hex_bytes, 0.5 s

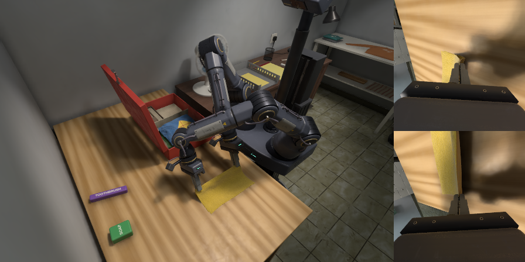R 195 750 634, 30 87 -39, -53 49 70, 2. L 21 750 506, 30 87 -39, -53 49 69, 2. Base. Camera 802, 1 66 75, 100 -2 0

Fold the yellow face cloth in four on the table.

7FF9BE87E8F18047FEF708039C08848F880380BFFE800800800
